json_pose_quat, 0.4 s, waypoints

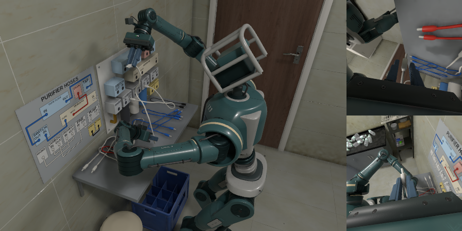R 436 123 1367, 0 73 -69, 100 -1 -1, 13. L 393 51 951, -36 -68 -64, 93 -30 -21, 28. Base. Camera -62 955 1763, 30 -78 -56, -93 -37 1
{"right": {"position": [0.436, 0.123, 1.367], "rotation": [0.282, -0.654, -0.645, -0.279], "gripper": 0.013}, "left": {"position": [0.393, 0.051, 0.951], "rotation": [0.168, 0.703, 0.569, -0.392], "gripper": 0.028}, "base": [0.000, 0.000, 0.000]}

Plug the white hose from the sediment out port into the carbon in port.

{"right": {"gripper": 0.000}, "left": {"position": [0.391, 0.047, 0.951]}}
